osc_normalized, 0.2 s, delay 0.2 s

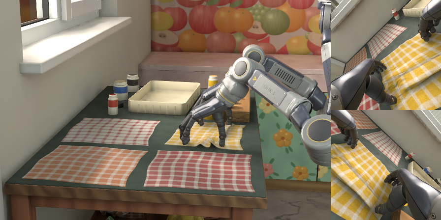R 458 -50 795, 2 0 -100, 100 5 2, 73, tips 15 -3 124, 20 83 126, 4 88 125, -13 86 122, -28 88 109. L 476 140 794, 2 -1 -100, -99 15 -2, 84, tips 15 4 124, 21 -95 125, 4 -95 125, -13 -95 122, -28 -96 106. Base. Camera 400 1604 1278, 12 -96 -26, -99 -13 0

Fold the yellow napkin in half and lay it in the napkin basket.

[0.002, 0.000, 0.004, 0.000, 0.000, 0.000, -0.57, -0.004, -0.049, -0.001, 0.003, 0.038, -0.001, 0.000, 0.023, -0.001, 0.000, 0.027, 0.000, 0.000, 0.042, -0.012, 0.004, -0.003, -0.008, 0.000, 0.000, 0.000, -0.65, 0.005, -0.015, 0.003, -0.002, 0.008, 0.001, 0.000, 0.000, 0.000, -0.002, 0.010, -0.001, -0.003, 0.016, 0.010, 0.000, 0.000, 0.000]
